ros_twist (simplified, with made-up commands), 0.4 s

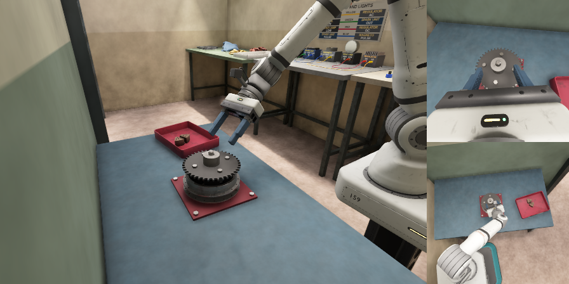R 473 -278 160, 75 14 -65, 18 -98 0, 69. Camera 790 213 425, -45 -78 -44, -86 51 -1

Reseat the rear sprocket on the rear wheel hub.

twist: {linear: {x: -0.084, y: -0.014, z: 0.072}, angular: {x: 0.00, y: 0.00, z: 0.00}}
gripper: {position: 0.069}
